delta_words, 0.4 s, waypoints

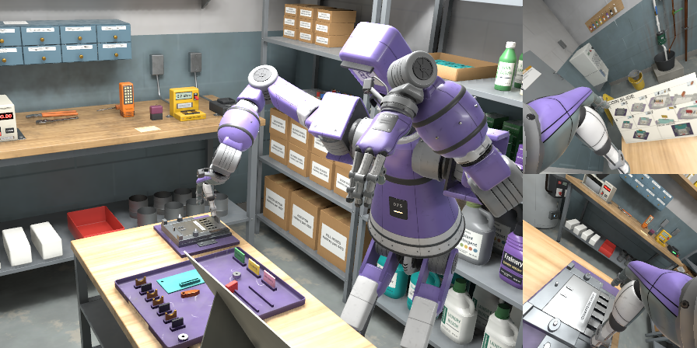R -144 738 1659, 0 100 0, -51 0 86, 66, tips 15 -9 124, 15 99 126, 6 44 75, -10 40 66. L 207 380 969, 0 100 0, 57 0 82, 96, tips 15 12 123, 21 -106 124, 4 -106 125, -13 -107 122. Base. Camera 834, 1 35 94, 100 -4 0

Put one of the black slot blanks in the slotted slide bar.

R left 29 down 6 near 81 ccw 22 close 30t500525501i500485499m500499500r500500499 L left 1 B500500500
